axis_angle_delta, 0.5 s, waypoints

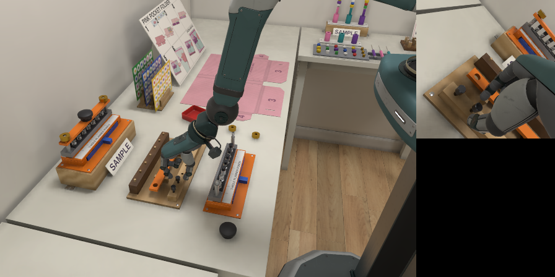R 600 -3 856, 0 0 -100, 100 -3 0, 15, tips 15 26 124, 15 68 125, 7 43 74. Base. Camera 469 657 1486, 6 -79 -60, -100 -8 0

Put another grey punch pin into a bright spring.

position: 0.0 0.0 -0.5; rotation: 0.49 -0.87 0.06 0.1; gripper: 0.3; thumb: 0.0 0.8 0.0; index: 0.1 -1.0 0.0; middle: 0.0 0.0 -0.1
base: 0.0 0.0 0.0
